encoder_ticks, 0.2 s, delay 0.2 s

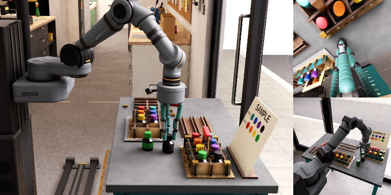R joints 21 7 43 94 -13 50 -51, 563 -244 68, -1 0 -100, 17 -98 0, 26. Torso joints 807. Base. Camera 442 -1533 620, 3 95 -30, 100 -2 2
2287,2124,2537,3121,1896,2621,1469,26,807,0,0,2048

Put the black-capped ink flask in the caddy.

2249,2115,2404,3214,1882,2667,1503,21,807,0,0,2048
